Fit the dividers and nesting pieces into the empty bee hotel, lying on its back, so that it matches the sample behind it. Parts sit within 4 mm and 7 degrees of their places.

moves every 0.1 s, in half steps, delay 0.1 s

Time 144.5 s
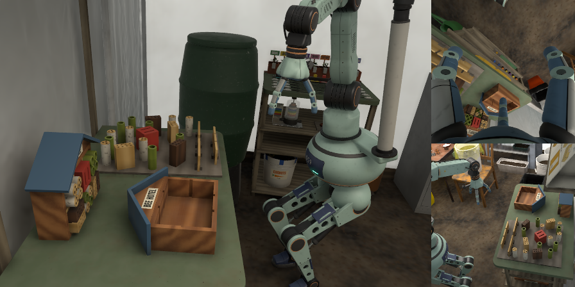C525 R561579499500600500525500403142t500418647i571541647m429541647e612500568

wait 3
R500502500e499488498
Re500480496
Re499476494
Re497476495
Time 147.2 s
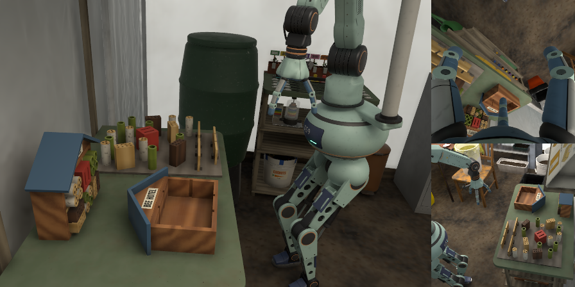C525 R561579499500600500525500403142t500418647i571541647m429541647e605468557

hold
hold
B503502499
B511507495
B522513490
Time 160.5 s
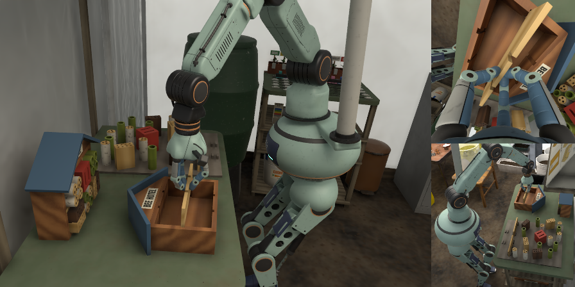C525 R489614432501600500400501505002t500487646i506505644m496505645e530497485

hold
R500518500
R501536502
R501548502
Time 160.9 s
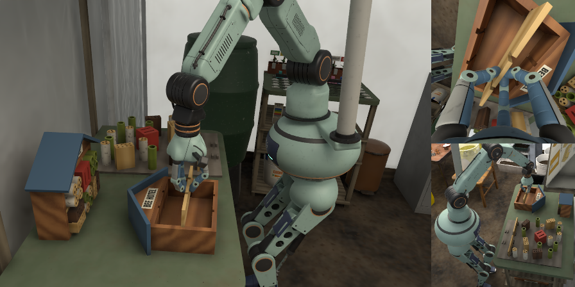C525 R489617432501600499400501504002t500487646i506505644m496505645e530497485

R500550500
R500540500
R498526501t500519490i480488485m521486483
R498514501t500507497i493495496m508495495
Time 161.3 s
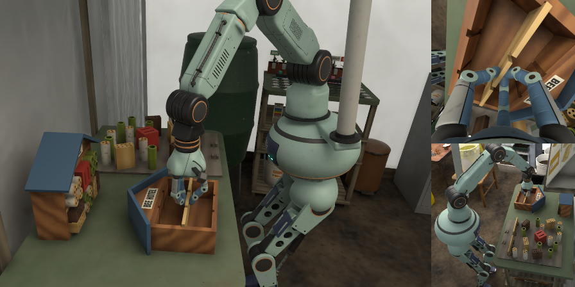C525 R489626432501600500400501504002t500487646i506505644m496505645e527503482

R500504500t500499500i501500500m499500500
Rt500497500i503501500m497501500
Rt500495500i504502500m496502500
Rt500495499i506503500m491504500
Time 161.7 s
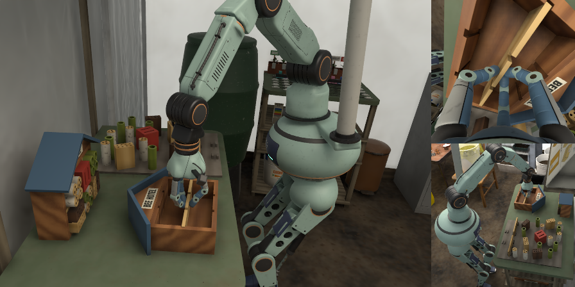C525 R489627432501600499400501504008t500484647i508506645m494506646e527504481

Rt500495500i507503502m490504501
Rt500499500m493502501
Rt500501501
hold
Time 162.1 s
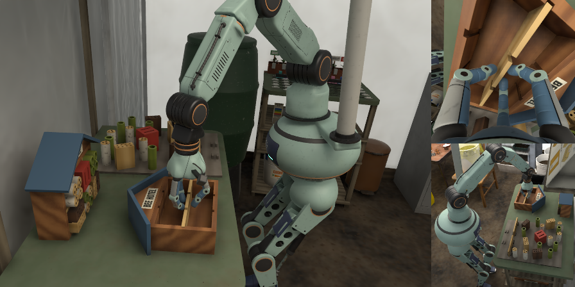C525 R489627432501600499400501504021t500479646i515509646m485510646e527504481

Rt500501500i501500500m499500500
hold
hold
R500478500
R501454502
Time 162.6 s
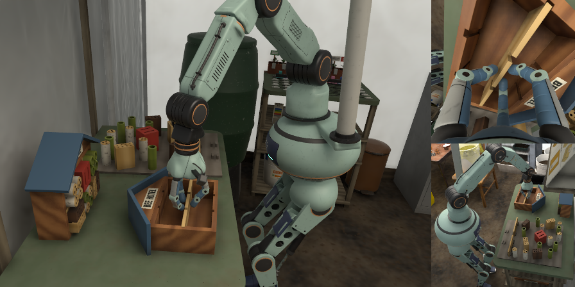C525 R489627432501600499400501504021t500481646i516509646m484509646e527504481

R500436509
R500432522
R501442551
R504460579
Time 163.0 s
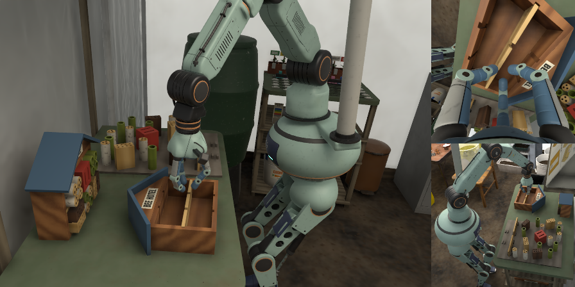C525 R489613436501600499400501504021t500481646i516509646m484509646e530495486

R504478597500498500500
R505492606
R505498606502496499500
R505498603
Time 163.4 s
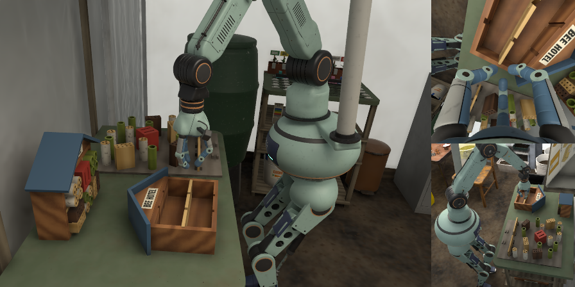C525 R490609457501600499400501503021t500481646i516509646m484509646e533485499

R505500606503498501500
R504500604503498501500
R505500606
R505500603500498500500
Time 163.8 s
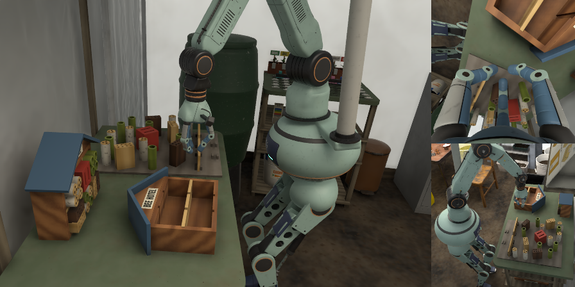C525 R491609480500600499400500501021t500481646i516509646m484509646e535479510

R506500605500496500500
R504500604503496501500
R505500606
R505504603503498501500
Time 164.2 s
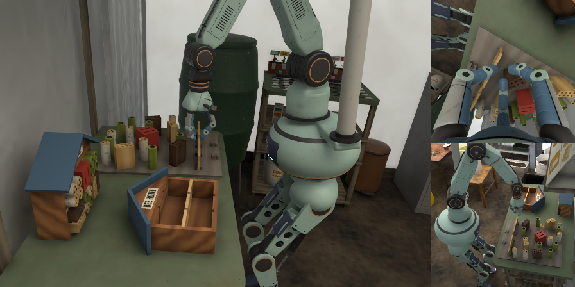C525 R492609503500600499400500499021t500481646i516509646m484509646e537475521

R503512590
R503520572502498499500
R500526545
R500528522
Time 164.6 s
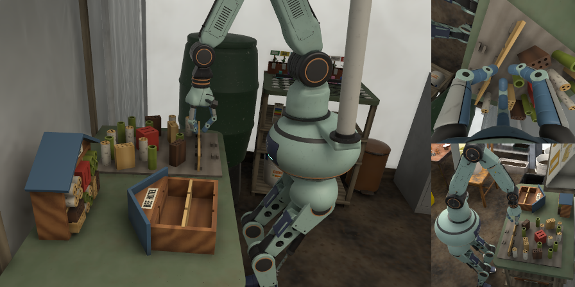C525 R493612521500600500400500497021t500481646i516509646m484509646e537474528

R501518506
R501506502
R500500500
hold
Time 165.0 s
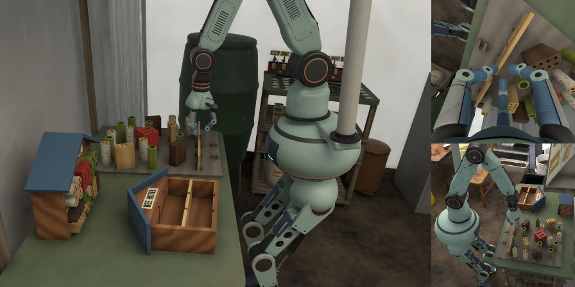C525 R493615523500600500400500497021t500481646i516509646m484509646e534476529

R500502500
R498514501
R499528503500498500500
R499534503
R501536502
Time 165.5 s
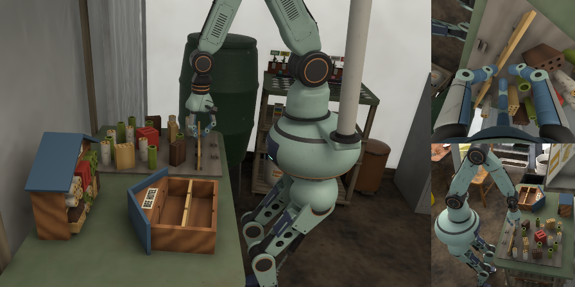C525 R493618523500600500400500497021t500481646i516509646m484509646e531478529

R500534500
R500528500
R500516500
hold
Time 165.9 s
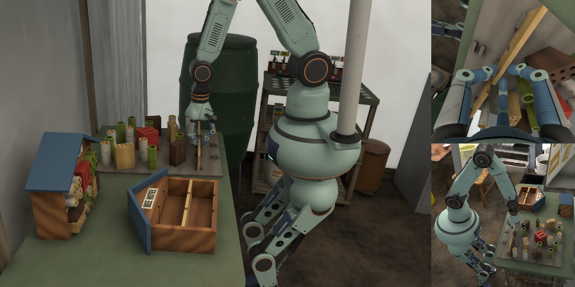C525 R493626523500600500400500496021t500481646i516509646m484509646e525482528

hold
Rt500505500i496498500m504498500
hold
Rt500505500i496498500m504498500
Rt500505500i496498500m504497500
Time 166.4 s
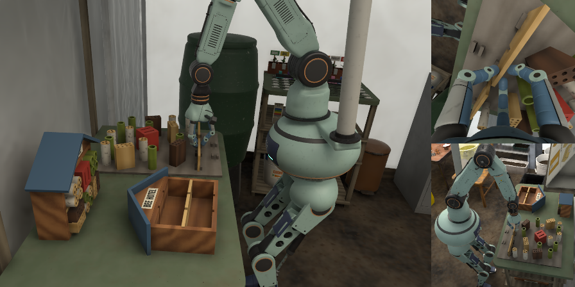C525 R493626523500600500400500496016t500484647i514508647m486508647e525483528

Rt500500499i496497500m504497500
Rt500499500i500499500m505497500
Rm505496499
Rt500501499i498499499m502499499
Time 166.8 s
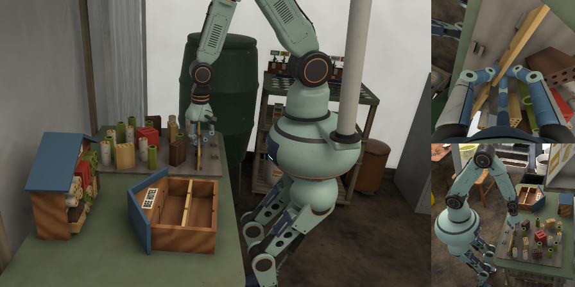C525 R493626523500600500400500496011t500484647i511507647m489507647e525483528

Rt500512494i486492492m511493492
Rt500521488i476486483m521487483
Rt500526484i472483477m527483476
Ri476484480m524483479
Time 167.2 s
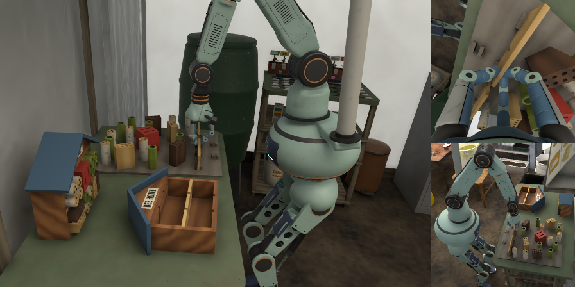C525 R493626523500600500400500496003t500486646i506505644m494505645e525483528

Ri475484478m525483478
Rt500523486
hold
R500498500
R500480500
R500458500
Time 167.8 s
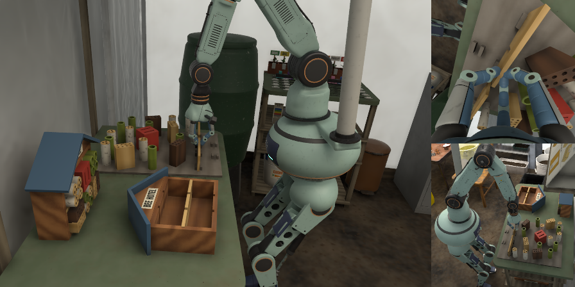C525 R493626523500600500400500496002t500487645i505505644m495505644e525483528

R500430500
R501410497
R500408487500496500500
R496422471500490500500
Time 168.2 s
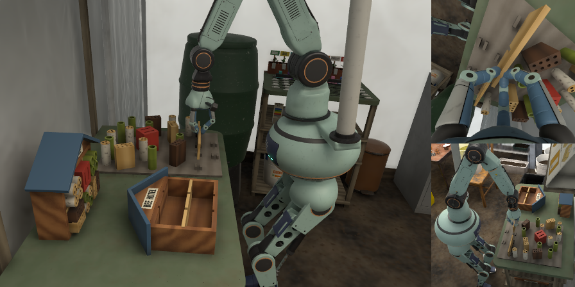C525 R493612523500600500400500496002t500487645i505505644m494505644e537474529

R490446440500476500500
R484464412500460500500
R484484398501448497500
R484496394499442498500
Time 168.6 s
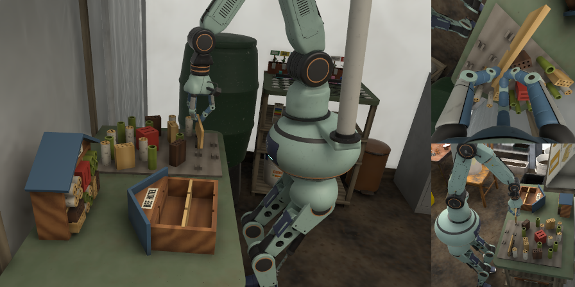C525 R491599511499600501402499478002t500487645i505505644m494505644e545470527

R484502394499440498500
R485502391499436498500
R485500391499434498500
R485500391497432499500
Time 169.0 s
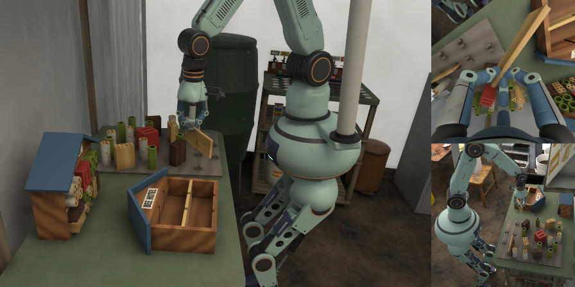C525 R488598487500600502422501438002t500487645i505505644m494505644e540474517

R483502392497434499500
R484502394497438499500
R484502394497440499500
R484506394499446498500
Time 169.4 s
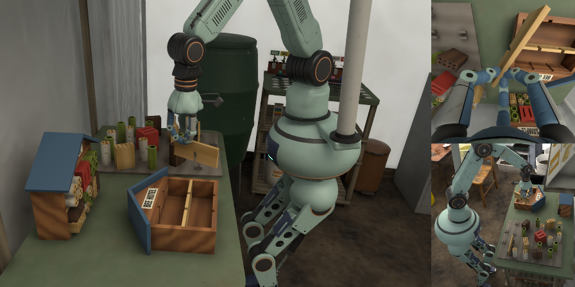C525 R484598464501600501460501408002t500487645i505505644m494505644e535480506

R486516406500456500500
R489526422498466501500
R493534452498482501500
R496534479
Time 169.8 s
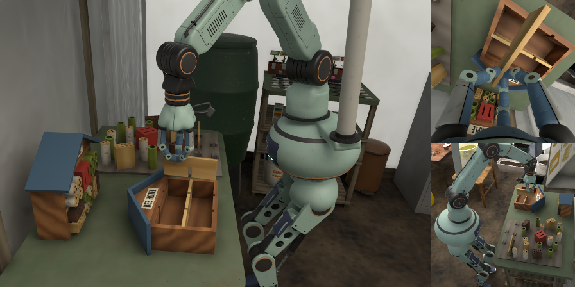C525 R481602443501600502494502400002t500487645i505505644m494505644e531490494

R499526494
R499516498
hold
hold
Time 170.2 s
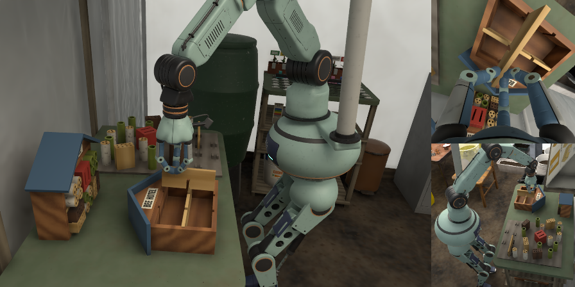C525 R481607440500600501496501400002t500487645i505505644m494505644e529494490

hold
hold
R504504500499498503500
R508506498499496507500
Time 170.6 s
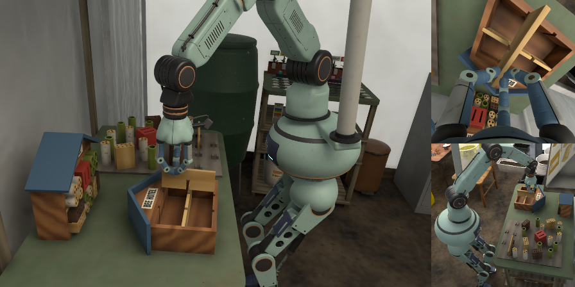C525 R481608440500600501496501400002t500487645i505505644m494505644e529494490

R506506499499498507500
R504508498500500504500
R502508499
R502508499
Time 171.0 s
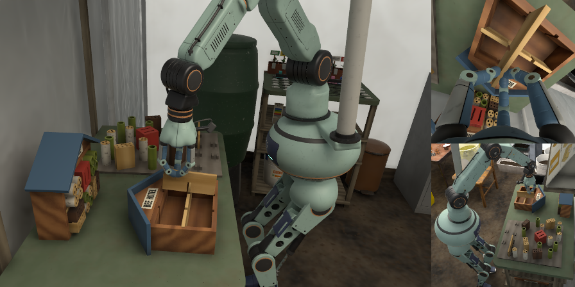C525 R482609440496600501497501400002t500487645i505505644m494505644e530493490

R503508501
R503506501
R498510501502500495500
R494516501501500488500
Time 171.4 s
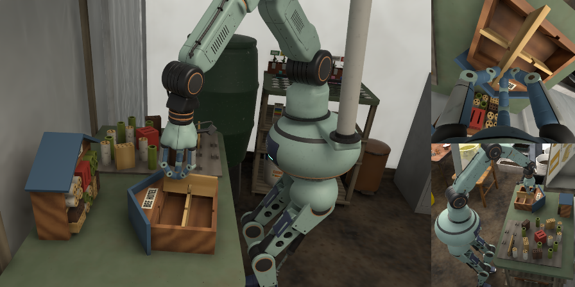C525 R482611440496600501497501400002t500487645i505505644m494505644e530493490

Ri476484479
hold
hold
R500500500
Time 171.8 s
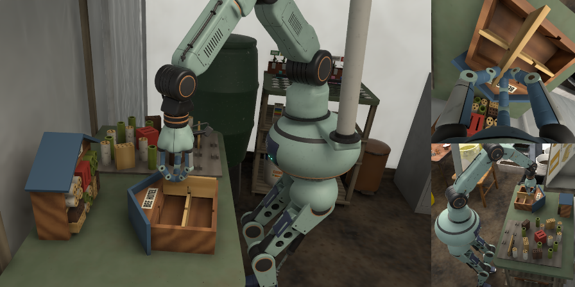C525 R482613440501600501497501400002t500487645i505505644m494505644e527496489

R500504500
R498518501
R498534501
R498546501
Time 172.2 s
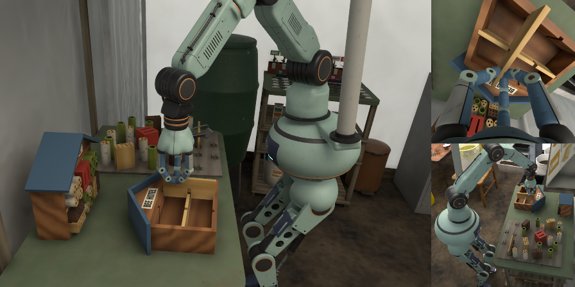C525 R481616440501600501497501400002t500487645i505505644m494505644e527497488

R501548502
R501538502
R501526502t500518490i481487485m520487484
R498514501t500506497i493495496m507495496
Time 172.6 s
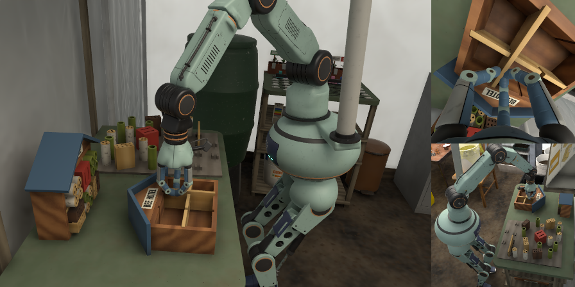C525 R481624440501600501498501400002t500487645i505505644m494505644e524502486

Rt500499500i501500500m499500500
Rt500497500i503501500m497501500
R501500502t500497500
hold
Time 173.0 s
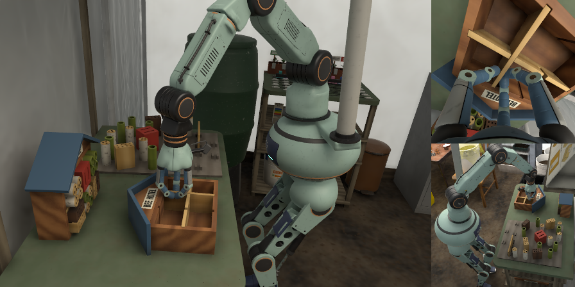C525 R481626440501600501497501400008t500485646i507507645m492507645e523503485

Rt500501500
hold
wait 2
R500476500
R501450502t500499500i502500500m498500500
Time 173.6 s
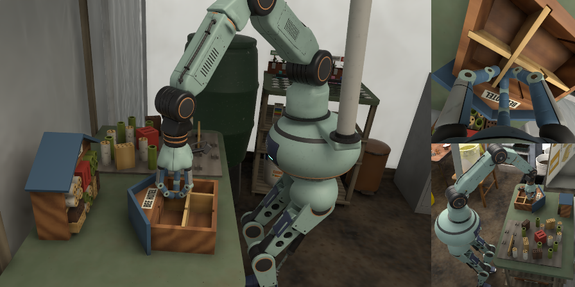C525 R481625440501600501497501400009t500485646i508508645m491508645e523503485

R503434514500506500500i503501500m497501500
R503432532500514500500t500498500i506502501m495502501
R505448563500524500500t500498500i506502501m495502501
R508468590500530500500t500498501i505501502m495501502
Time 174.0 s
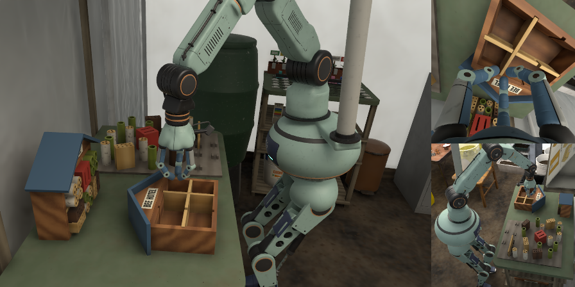C525 R482612445501600501490501400014t500483646i512508645m488508645e527495491

R508484604500534500500t500498501i503501501m497501501
R511494609502538499500
R511500609502540499500
R511500609503544501500i501500500m499500500
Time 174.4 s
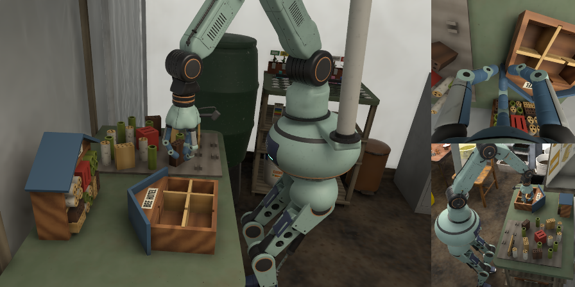C525 R484609468501600500464501407020t500481647i516509646m484509647e531485503

R511500609503546501500
R512500606500544500500
R511500609500546500500
R511500609503546501500
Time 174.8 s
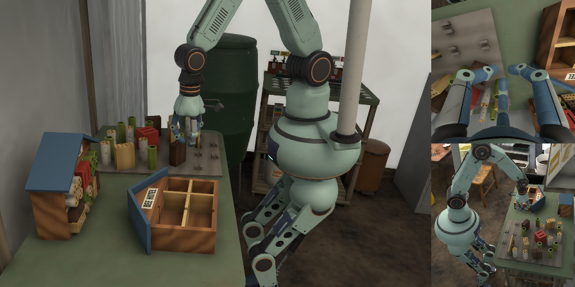C525 R487609492501600500435500424021t500481647i516509646m484509647e533479515

R510500607503546501500
R510500607501546502500
R511500609500546500500
R511498609502544499500
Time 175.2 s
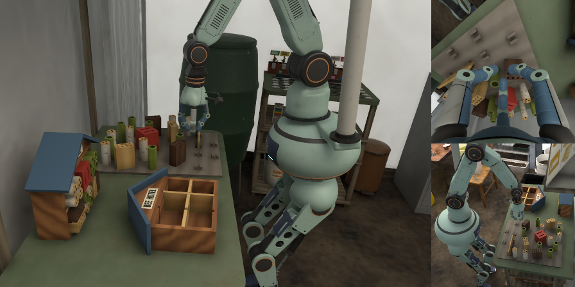C525 R489609516500600500412500452021t500481647i516509646m484509647e536475526

R510500607503540501500
R509504605503538501500
R510512594502534499500
R507520575502530499500
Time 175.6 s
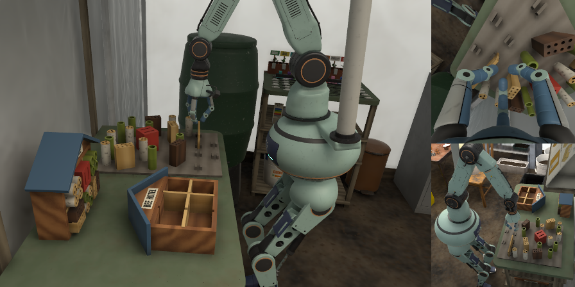C525 R491609539500600500402500480021t500481647i516509646m484509647e538473535

R502528548503524501500
R501530524501516502500
R500518509
R501506502502502499500
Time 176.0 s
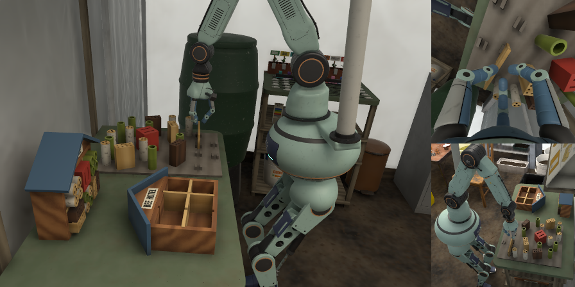C525 R492615548499600500400499496021t500481647i516509646m484509647e534476540

hold
hold
R499514498
R499528498
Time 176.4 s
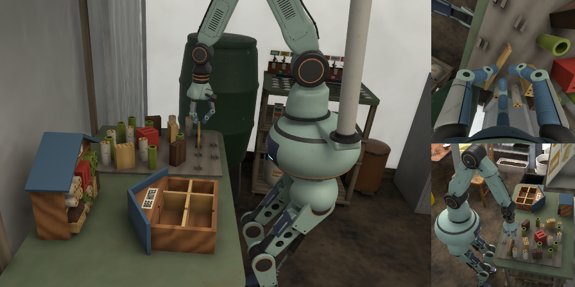C525 R492615548500600501400500496021t500481647i516509646m484509647e533476540

R499536498
R500538500
R503536501
R500528500
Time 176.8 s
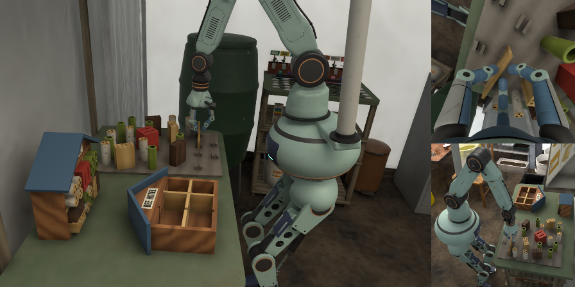C525 R492623548500600501400500496021t500481647i516509646m484509647e527481541

R500514500
hold
hold
R500500500t500505500i496498500m504498500
hold
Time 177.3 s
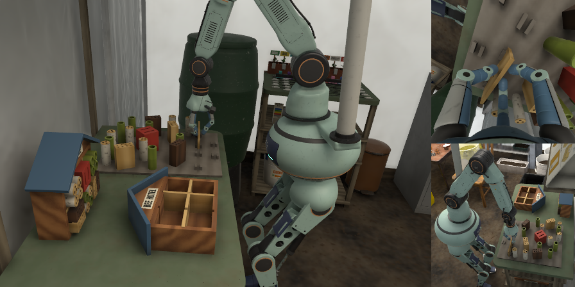C525 R492626548500600501400500496021t500481647i516509646m484509647e524483541

Rt500505500m504498500
Rt500505500i496498500m505497500
Rt500500499i496497500
Rt500505497i495496497m506496496
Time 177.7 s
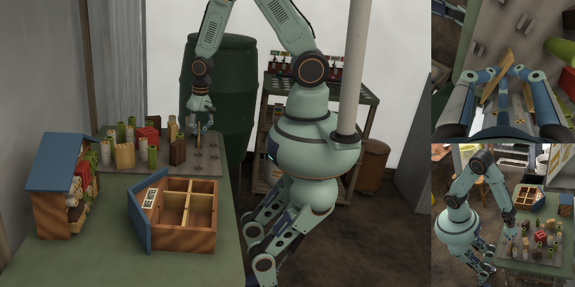C525 R492626548500600501400500496013t500486647i513508647m487508647e524483541

Rt500515491i484490489m516490488
Rt500524486i476485481m524485480
Rt500526484i477484480m522484481
Ri480484482m520484483
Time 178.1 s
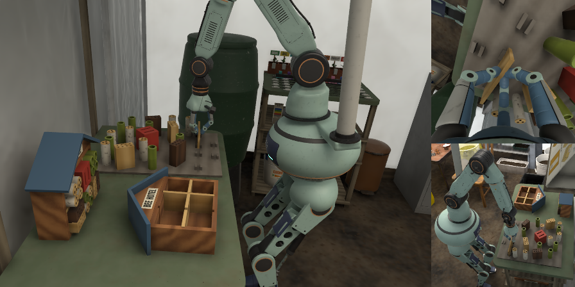C525 R492626548500600501400500496003t500488646i506506643m495506643e524483541

Rm519483483
Ri481483483
hold
R500496500
R500478500t500524485i482482483m518482484
R500456500
R500428500
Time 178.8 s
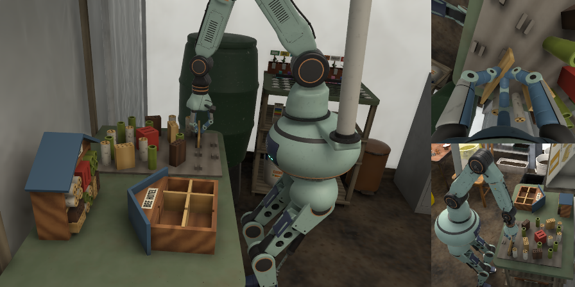C525 R492624548500600501400500496003t500488646i506506643m495506643e526482541

R501408497i478485481m522484481
R502410481500496500500
R502422461500490500500
R503448431499482498500
